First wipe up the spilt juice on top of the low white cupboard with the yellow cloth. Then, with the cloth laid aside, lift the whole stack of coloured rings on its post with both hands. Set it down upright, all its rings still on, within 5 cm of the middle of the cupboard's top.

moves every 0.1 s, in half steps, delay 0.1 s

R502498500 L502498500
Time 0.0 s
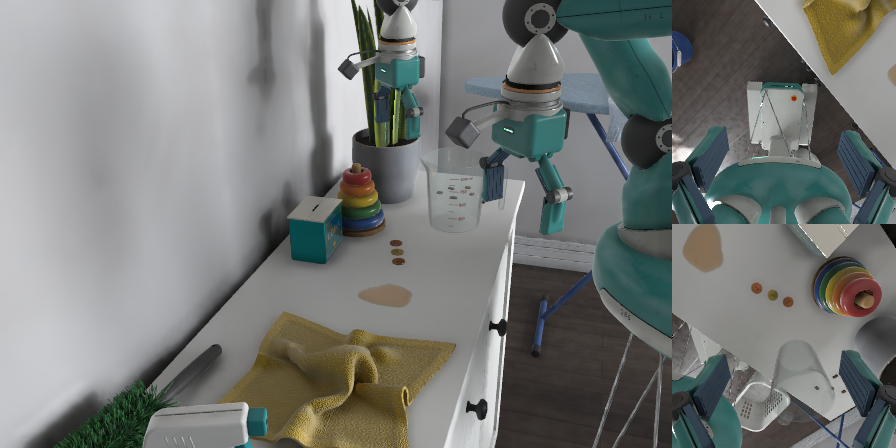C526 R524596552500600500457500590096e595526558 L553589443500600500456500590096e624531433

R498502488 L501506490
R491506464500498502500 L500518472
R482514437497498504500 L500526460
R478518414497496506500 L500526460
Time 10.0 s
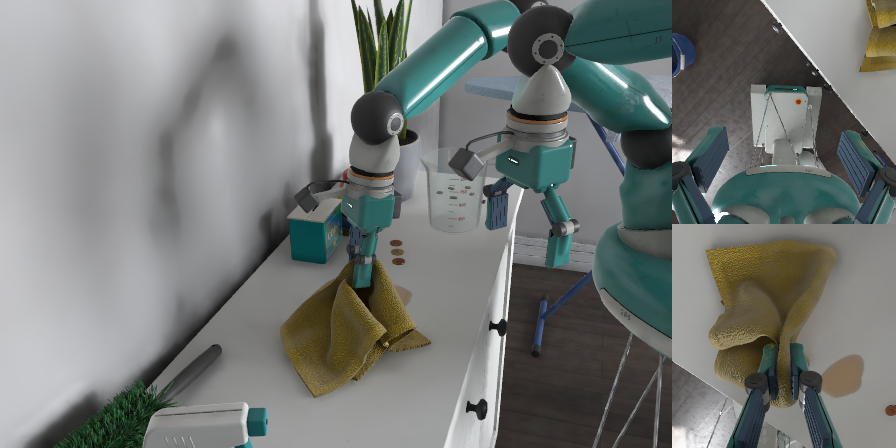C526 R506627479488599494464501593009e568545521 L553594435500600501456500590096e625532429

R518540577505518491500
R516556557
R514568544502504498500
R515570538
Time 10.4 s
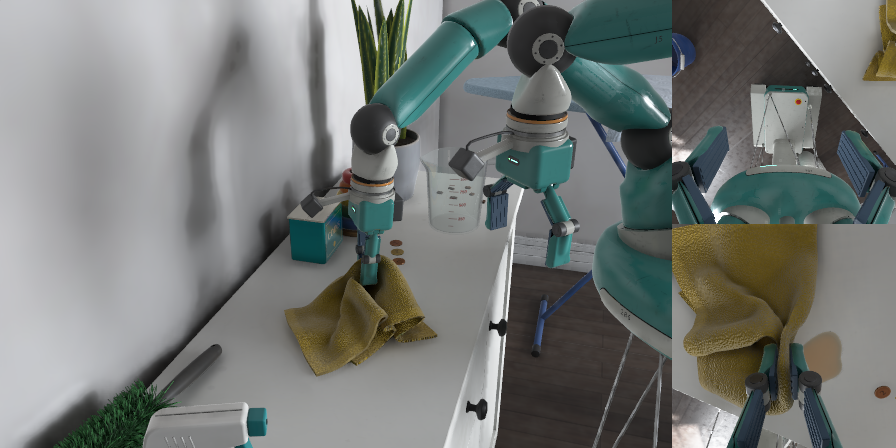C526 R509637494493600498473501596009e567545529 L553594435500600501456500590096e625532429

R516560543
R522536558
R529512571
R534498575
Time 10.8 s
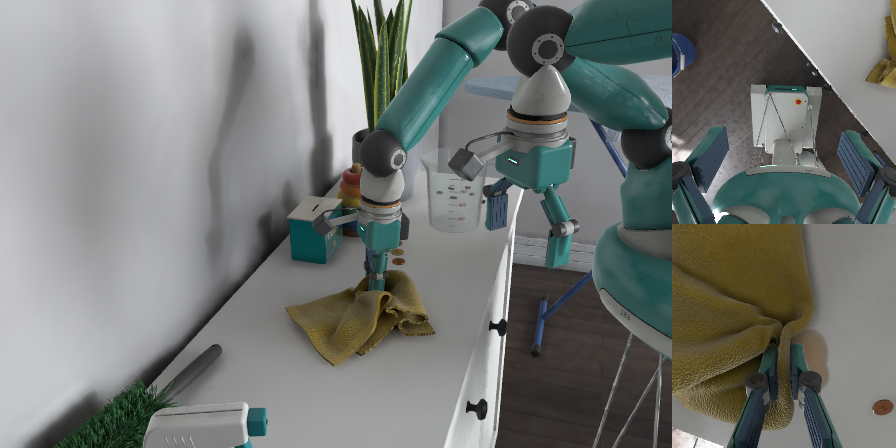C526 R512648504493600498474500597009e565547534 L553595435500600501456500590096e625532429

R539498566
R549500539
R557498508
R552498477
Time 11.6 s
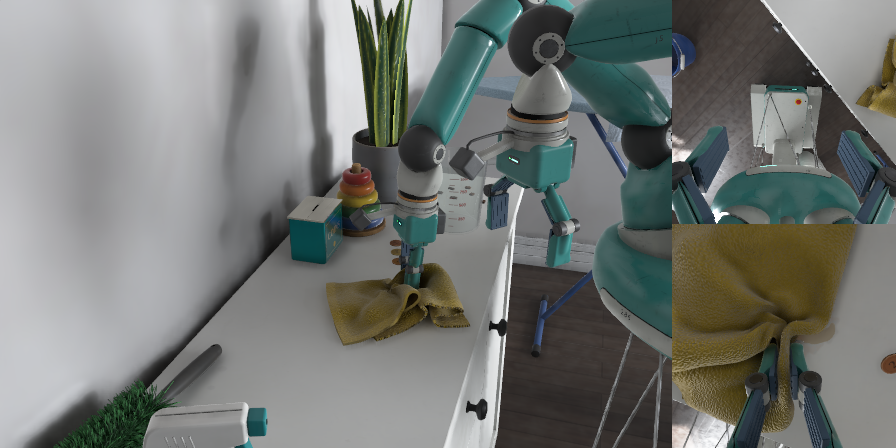C526 R526648505493600499474500597009e572539539 L553594435500600500456500590096e625532429

R443498462
R432500497
R428500524
R449498549
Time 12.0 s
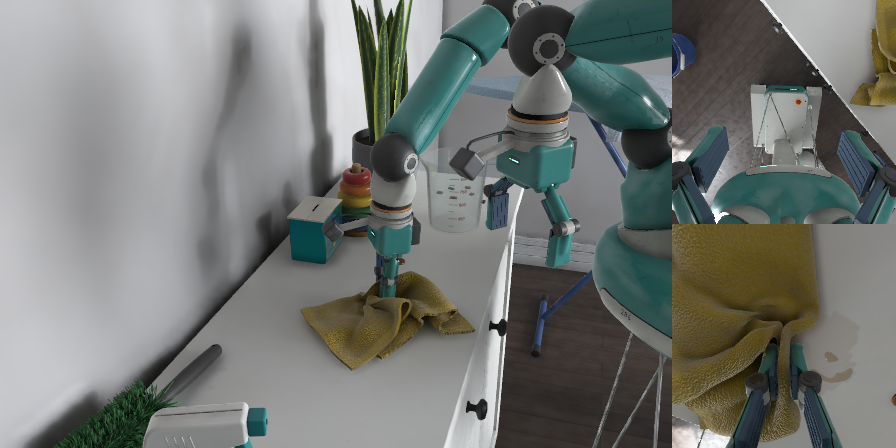C526 R514648499494600498474500597009e566545532 L553594435500600500456500590096e625532429

R479498568
R509498582
R528498587
R541498568
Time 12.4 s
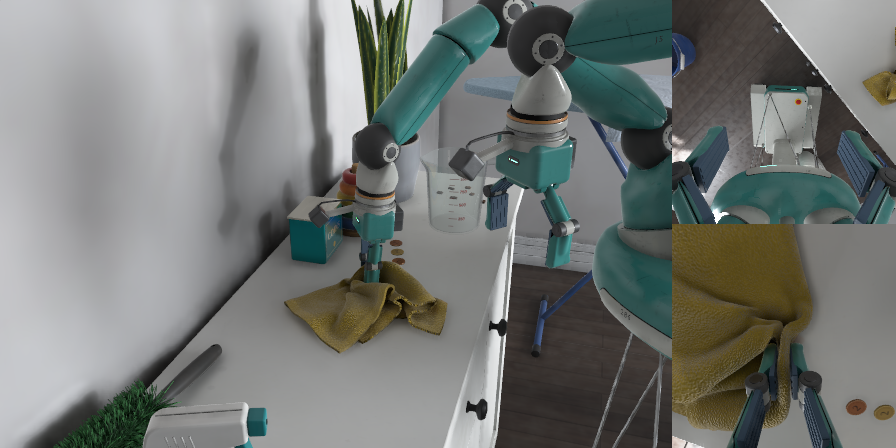C526 R511648513493600498474500597009e565546539 L553594435500600501456500590096e625532429

R551498543
R558498506
R558498476
R529498448
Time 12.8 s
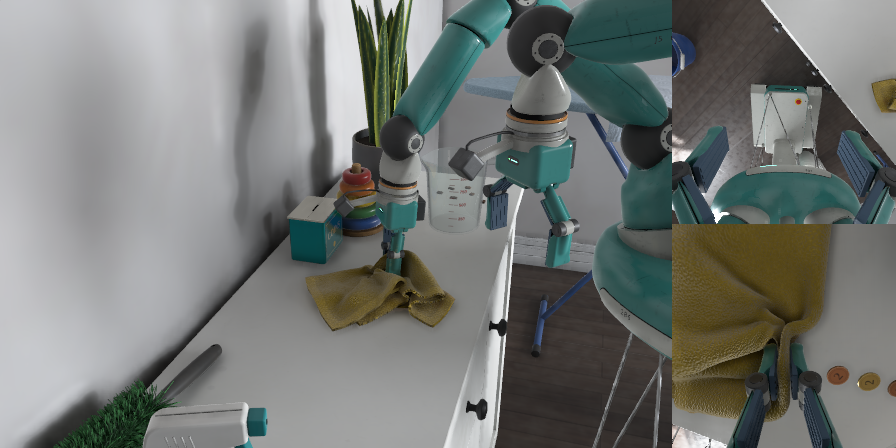C526 R522648519493600498474500597009e571540546 L553594435500600500456500590096e625532429

R498498429
R475500418
R469500419
R473498434
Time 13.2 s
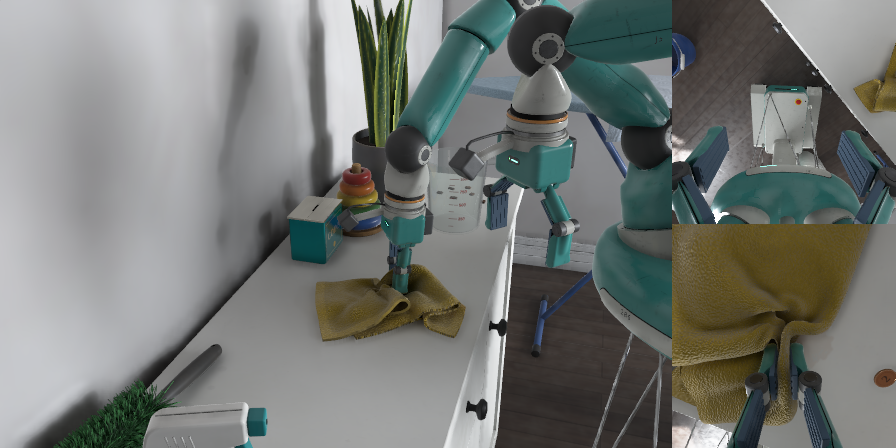C526 R521648504493600499474500597009e570541538 L553594435500600500456500590096e625532429

R480498453
R489500476
hold
R500498500
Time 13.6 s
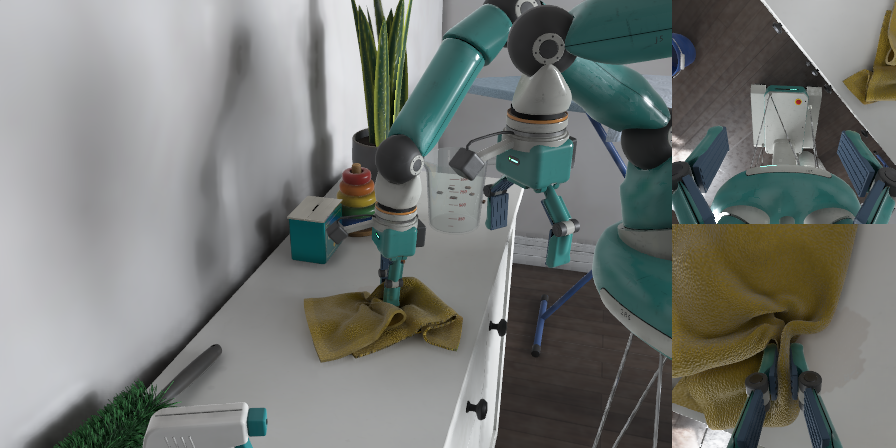C526 R517648496493600498474500597009e567545531 L553594435500600500456500590096e625532429

hold
R500496498
R497480490
R491460477
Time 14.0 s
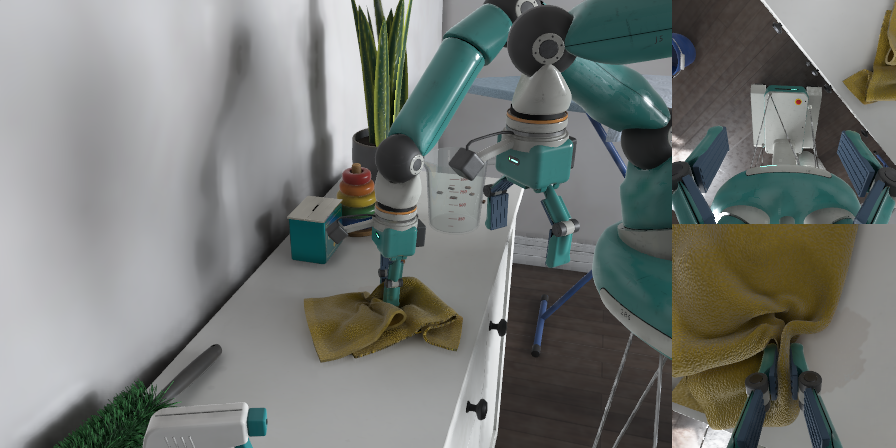C526 R517647496493600498474500597009e567545531 L553594435500600500456500590096e625532429

R487438464
R484422453
R481416447
R475420444497498504500
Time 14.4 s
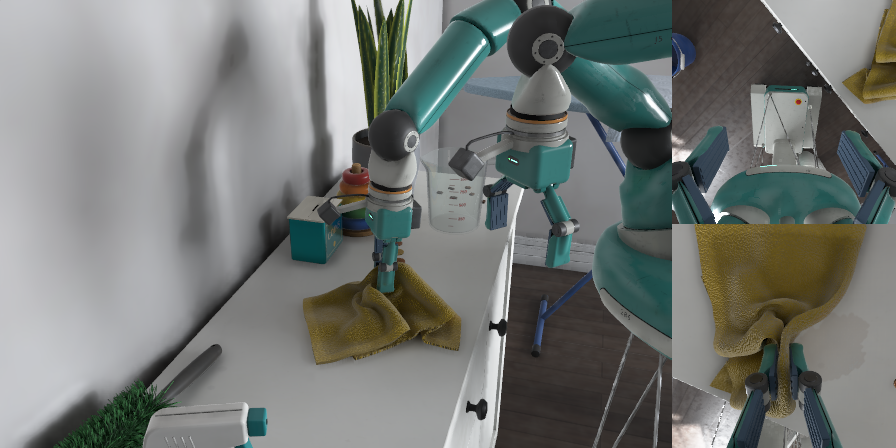C526 R514634487493600498474500597009e569542528 L553594435500600500456500590096e625532429

R468432439497494508500
R463446432494490511500
R456460423494486515500
R449472418491484521500
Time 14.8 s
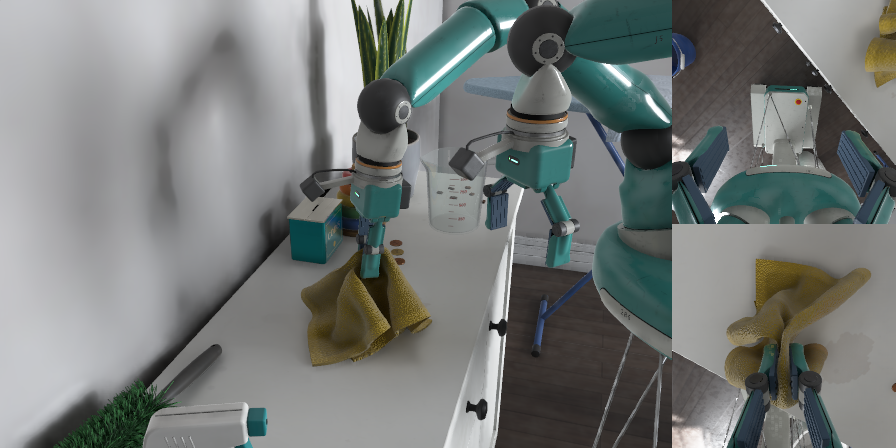C526 R507621473488599495469501595009e570543520 L553594435500600500456500590096e625532429

R443480415491482523500
R441486415489480525500
R443492417489480525500
R446498424491480523500
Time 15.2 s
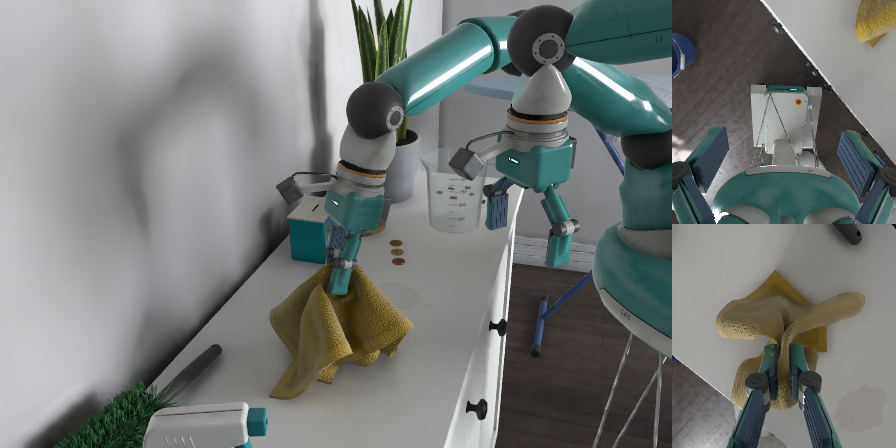C526 R495617455474595486457502590008e567551509 L553594435500600500456500590096e625532429

R456514439491484519500
R468532455494488515500
R481550475494492511500
R491564491
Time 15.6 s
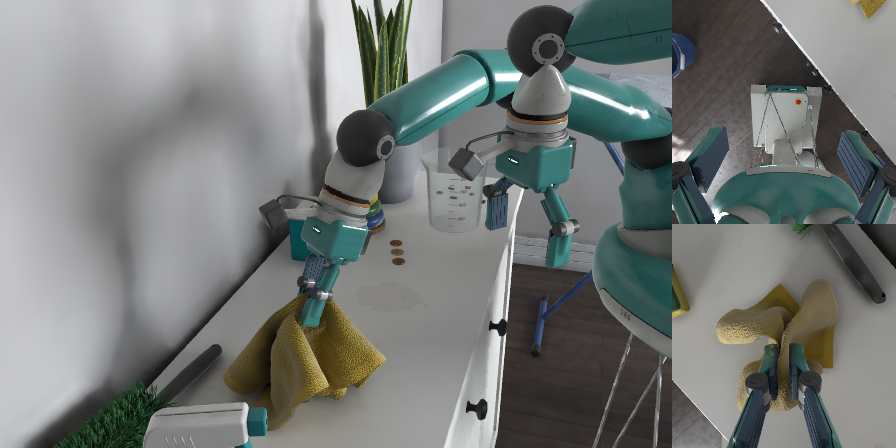C526 R487622443464591478447500585008e564561501 L553594435500600500456500590096e625532429

R500576502
R503580506
R503564506
R503544506
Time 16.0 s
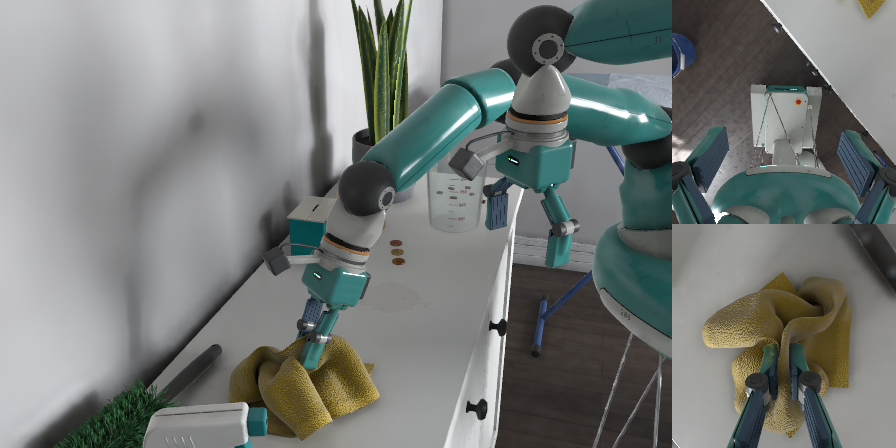C526 R487639443463590477447500585008e562566501 L553594435500600501456500590096e625532429

R501520504
R502504502
hold
R502498500
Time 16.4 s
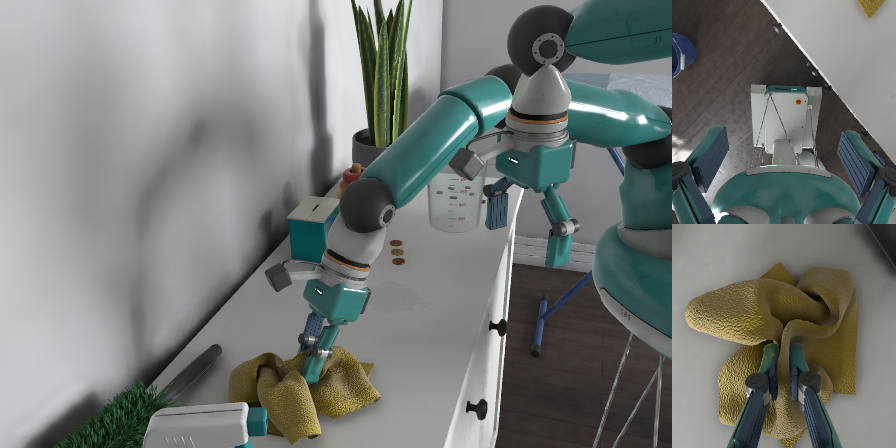C526 R487643444463590476447500585008e561568501 L553594435500600501456500590096e625532429

hold
hold
hold
hold
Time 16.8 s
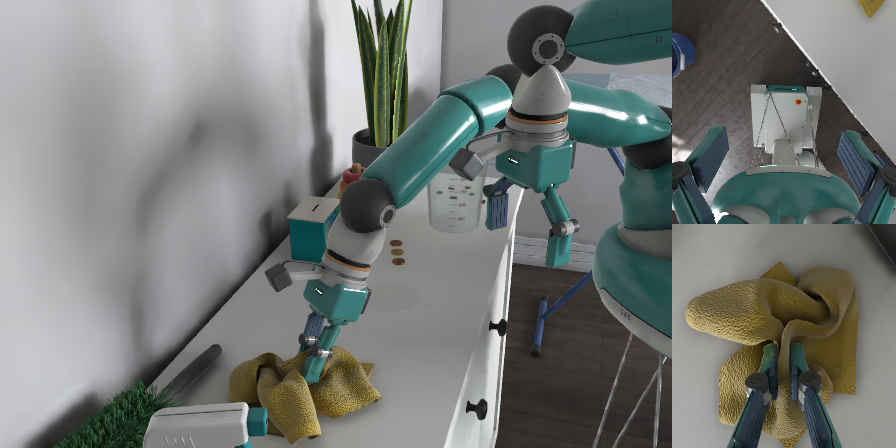C526 R487643444463590476447500585008e561568501 L553594435500600501456500590096e625532429

R500500500
hold
hold
hold
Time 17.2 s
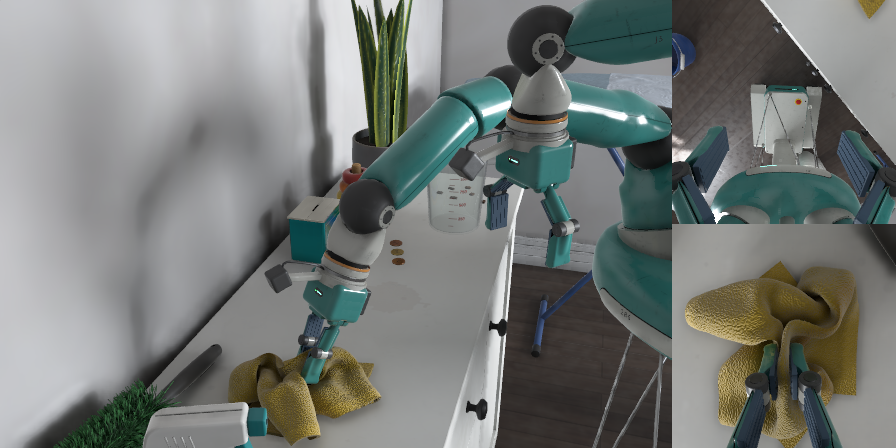C526 R487643443463590477447500585008e561569501 L553594435500600501456500590096e625532429

R502496500500498500535
hold
hold
hold
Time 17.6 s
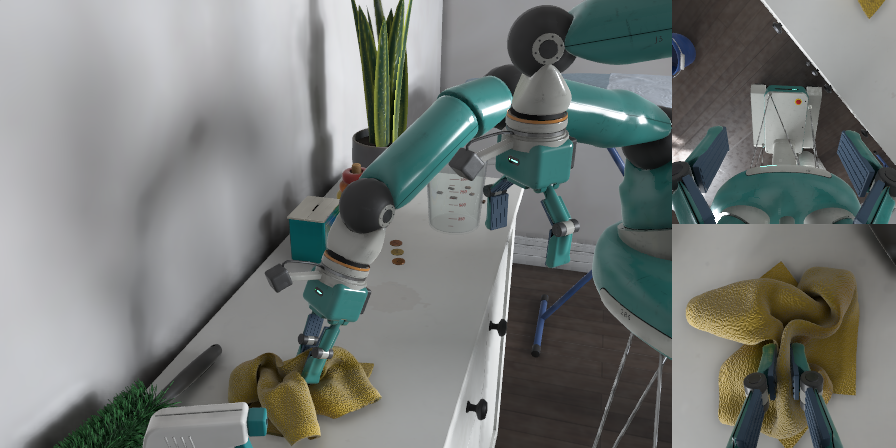C526 R487643443464590476446500584014e561568501 L553594435500600500456500590096e625532429

hold
hold
hold
hold
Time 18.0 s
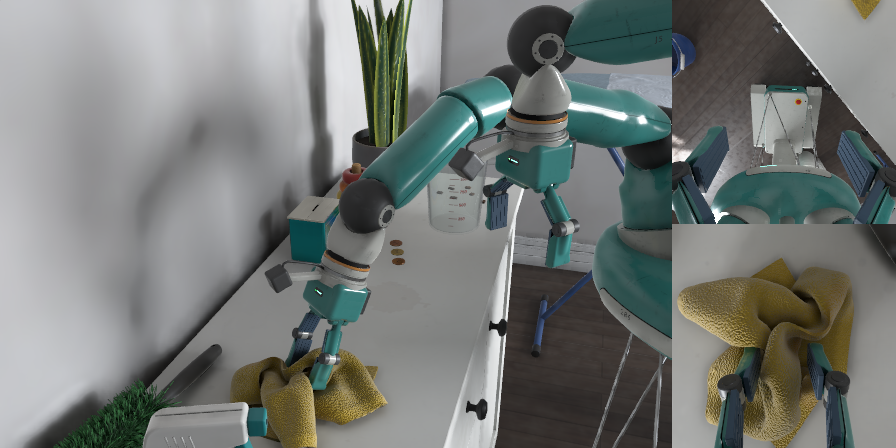C526 R487643443464590476446500584043e561568501 L553594435500600501456500590096e625532429

R505486505
R512464512
R521438521
R528416530
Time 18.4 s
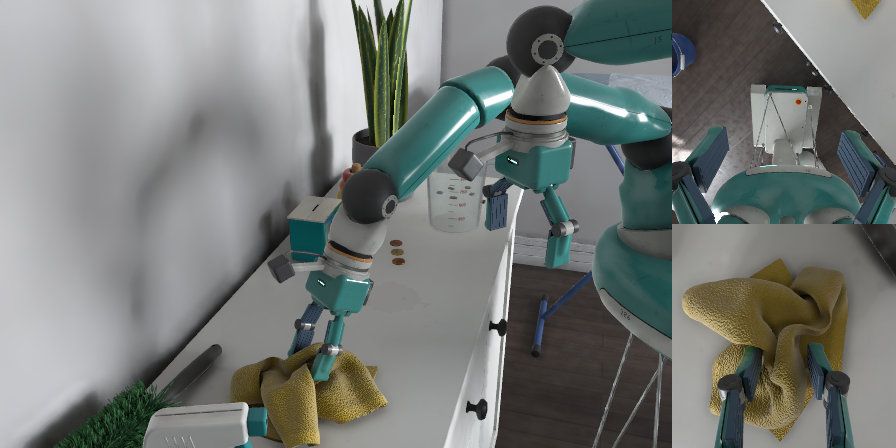C526 R488639445463590476446500584044e562565503 L553595435500600501456500590096e625532429

R531406541500502500500
R532410549500506498500
R528424560501510496500
R524440574501514494500
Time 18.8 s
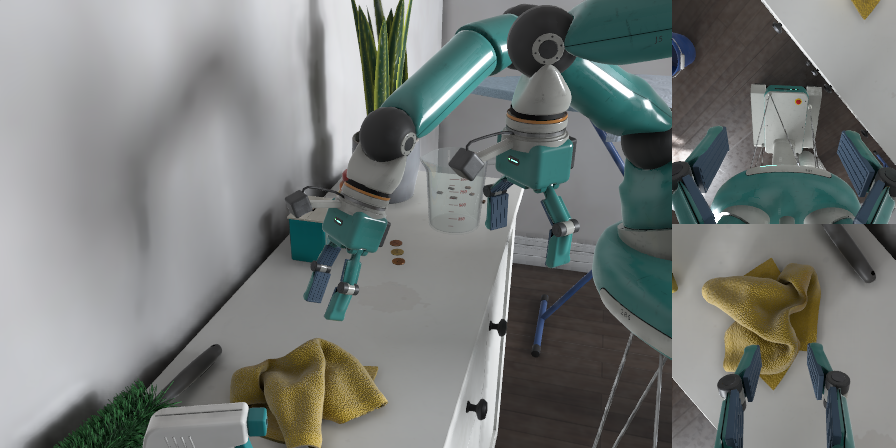C526 R494620454463590477448501586044e567549511 L553594435500600501456500590096e625532429

R518456589501518490500
R514470603504524488500
R511480609502528488500
R511484613502528488500
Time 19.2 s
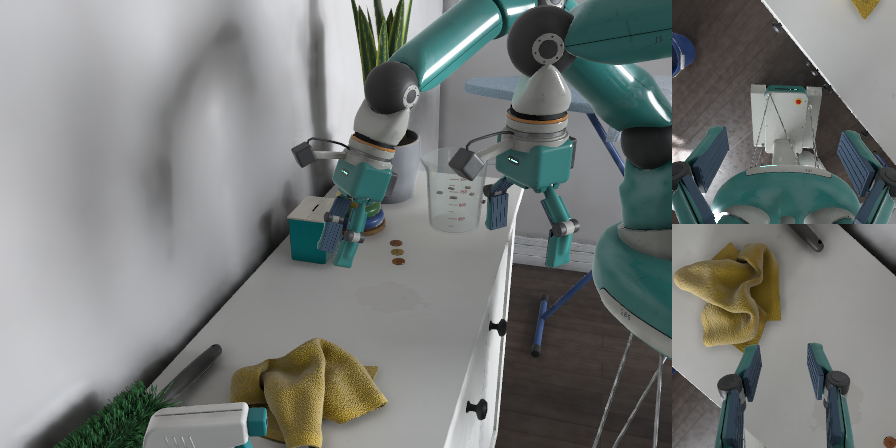C526 R498612474466592483462502592044e572539523 L553594435500600501456500590096e625532429

R513484613502528488500
R513484613502528488500
R511484613504528486500
R511484613504528486500
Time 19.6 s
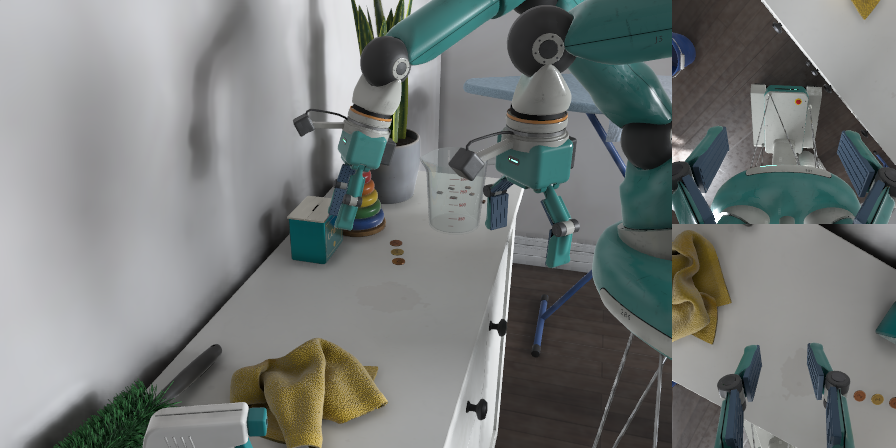C526 R500610498471595490482504598044e577534535 L553594435500600501456500590096e625532429

R511484613502528488500
R511484613502528488500
R511484613502528488500
R511484611502528488500
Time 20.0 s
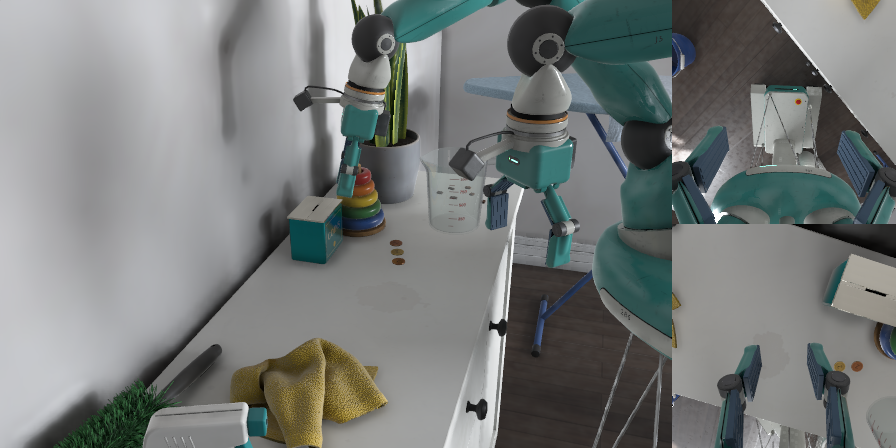C526 R501607522479598497503504600044e580533545 L553594435500600501456500590096e625532429

R511484611504528488500
R513486611504528488500
R513490613501524490500
R515498611501518492500
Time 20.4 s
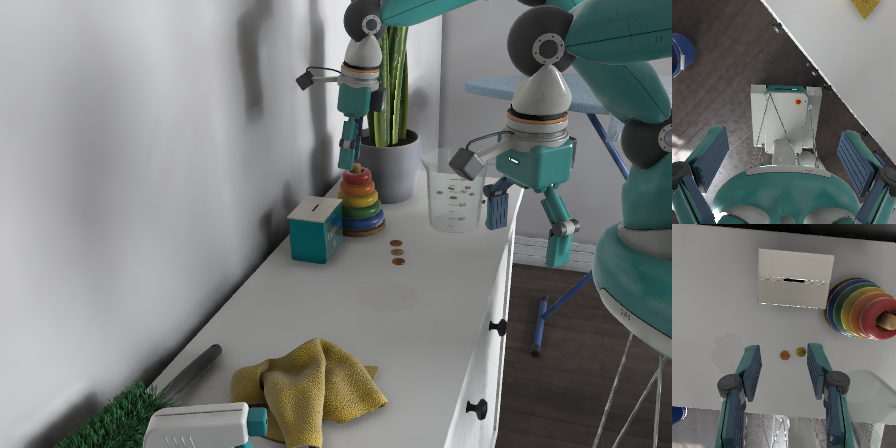C526 R503604545487599502523501597043e581533553 L553594435500600501456500590096e625532429

R515508607503510494500
R516514603502504498500
R516514587
R511512564
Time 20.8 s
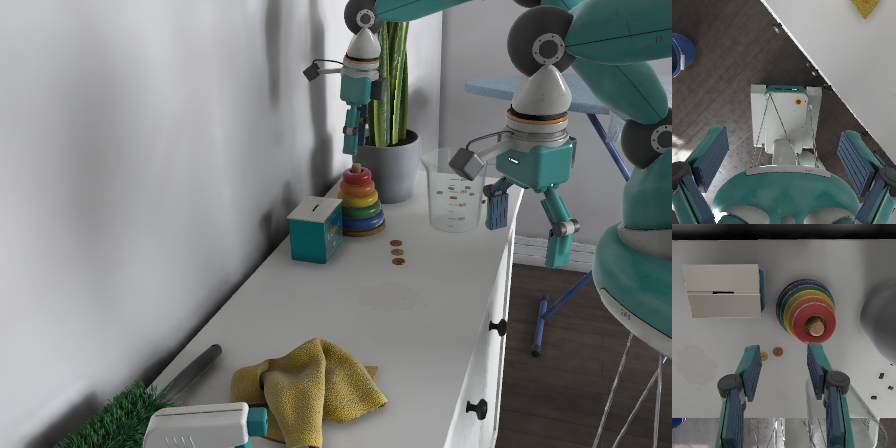C526 R506606568490599503530500595044e582535560 L553594435500600501456500590096e625532429

R507506539
hold
R502498502
hold
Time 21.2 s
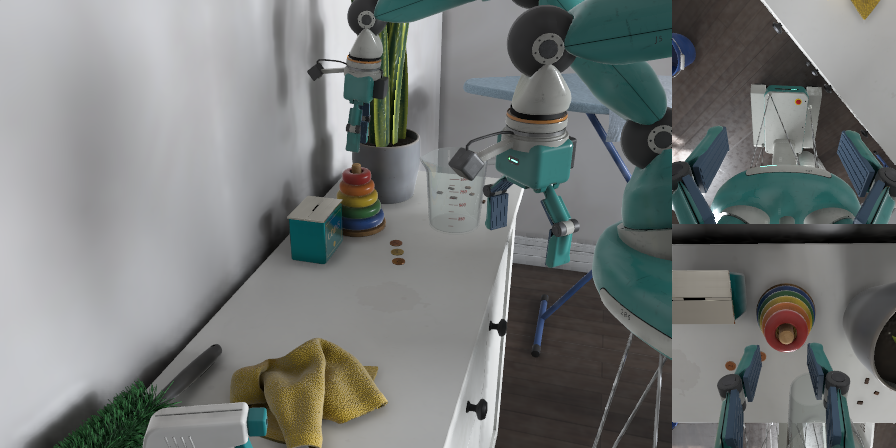C526 R507608575490599503530500595044e583535563 L553594435500600501456500590096e625532429

R502496500500502500500
hold
R500498500
R500510502
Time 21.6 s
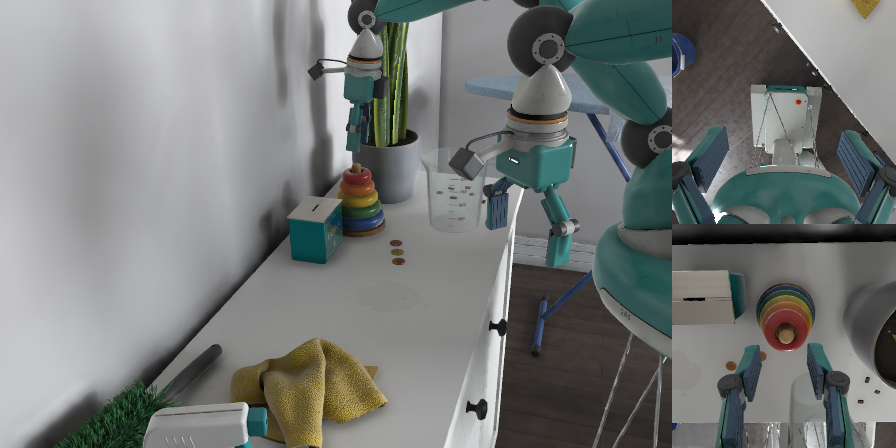C526 R507608575490599503531500595044e583535563 L553594435500600500456500590096e625532429

R499532504
R499544506
R499542504
R499534504
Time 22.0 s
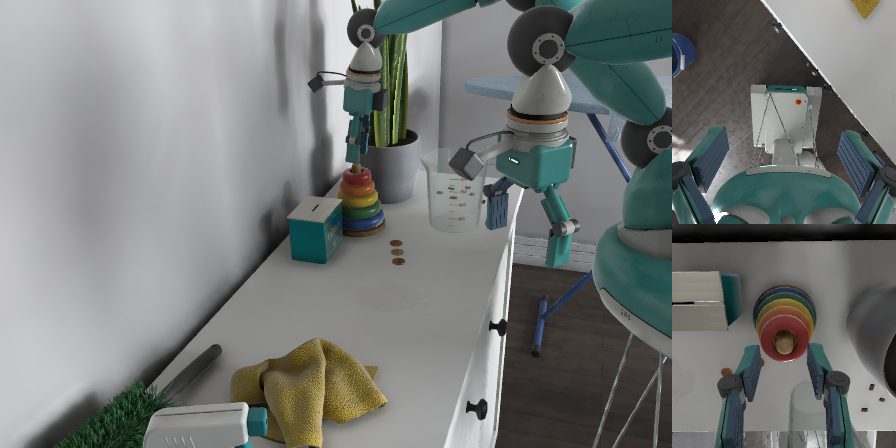C526 R507615576490599503531500595044e581537564 L553594435500600500456500590096e625532429

R500528502
R500520502
hold
R500500500
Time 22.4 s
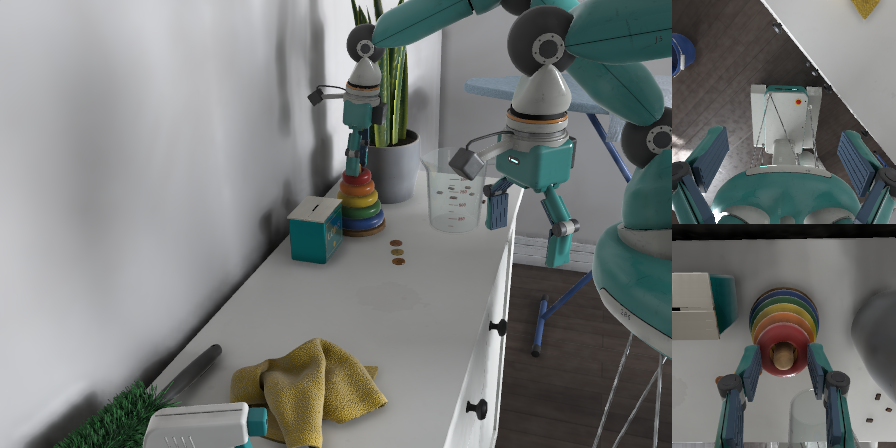C526 R506621576490599503531500595044e580539565 L553594435500600500456500590096e625532429

R500500500500500500490
R500500500500500500490
R500500500500500500490
hold
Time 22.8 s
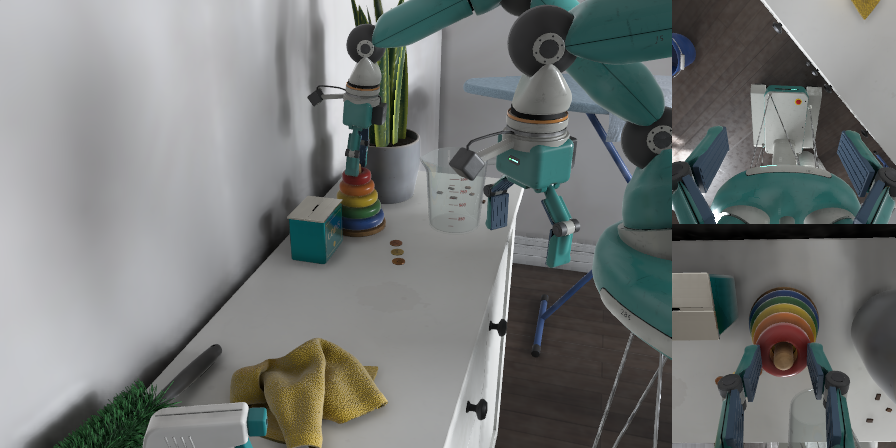C526 R506620576490599503531500595040e580539565 L553594435500600501456500590096e625532429

R502502500500500500490
R500502500500500500490
R500502500500500500490
R500502500500500500490
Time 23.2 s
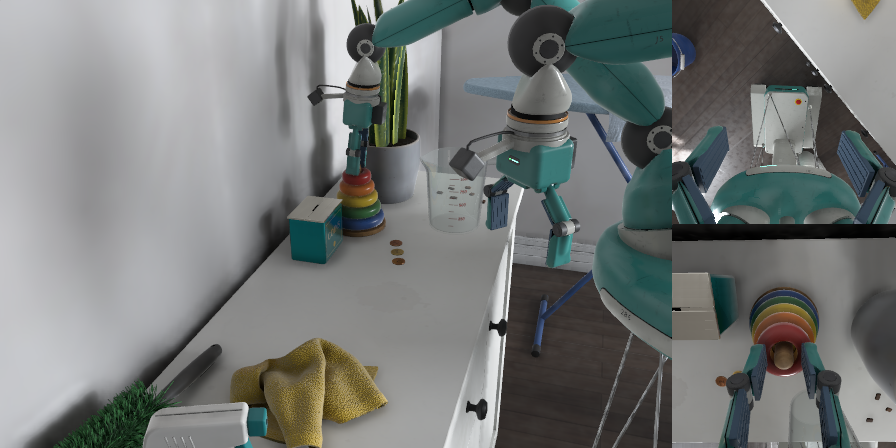C526 R506620576490599503531500595029e580539565 L553594435500600501456500590096e625532429

R502502502500500500474
hold
hold
hold
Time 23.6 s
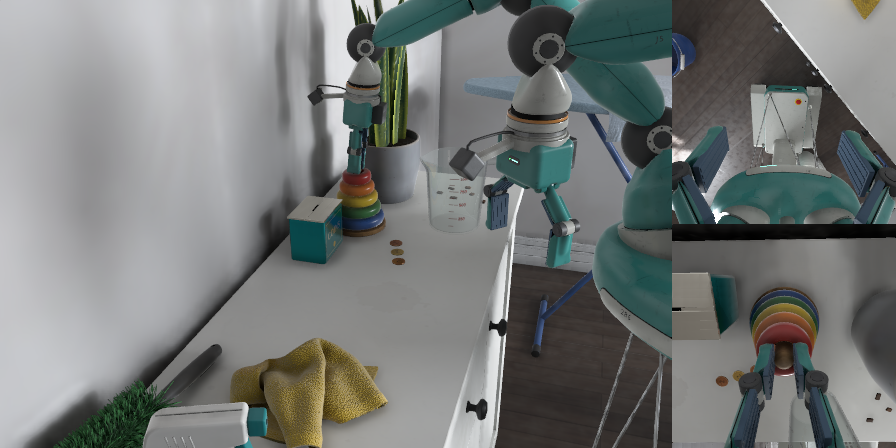C526 R506620576490599503531500595017e580539565 L553594435500600501456500590096e625532429

hold
hold
R500492500 L499504510504494499500
R502482500 L496512518510488497500
